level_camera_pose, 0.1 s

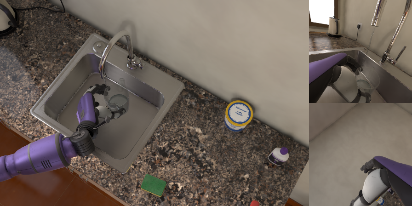R 23 1138 -62, -27 -3 96, 94 -24 25, 168, tips 26 -19 216, 37 182 218, 7 183 219, -22 184 213, -49 181 180. L -237 1795 745, 57 69 44, 62 0 -79, 102, tips 26 -17 218, 41 -148 219, 11 -142 219, -18 -75 98, -39 -73 89. Camera 2668, -2 93 38, 100 2 0
R506784234473497596594476525168t500500500i500500500m500500500r500500500l500500500 L441949436557569544562500421102t500500500i500500500m500500500r500500500l500500500

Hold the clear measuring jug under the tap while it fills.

L441948436557569544562500421087t503475498i499517499m500509499r500499499l501501500
